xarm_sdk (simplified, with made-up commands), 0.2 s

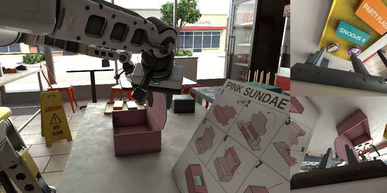R 529 -193 202, 20 57 -80, -90 44 9, 38. L 568 361 100, 32 5 -95, -15 99 0, 75. Base. Camera 385 -688 357, 20 95 -25, 98 -21 -2
right.set_servo_cartesian([529.1, -193.1, 202.4, 173.8, 36.9, -119.7])
right.set_gripper_position(292)
left.set_servo_cartesian([568.0, 361.2, 100.1, -179.9, 18.7, -171.5])
left.set_gripper_position(577)
base.move(0.0, 0.0, 0.0)

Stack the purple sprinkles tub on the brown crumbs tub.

right.set_servo_cartesian([550.8, -185.6, 225.9, 177.3, 42.1, -100.3])
left.set_servo_cartesian([591.1, 418.6, 95.2, -179.7, 18.8, -168.7])
left.set_gripper_position(608)
base.move(-0.1, 0.1, 0.0)
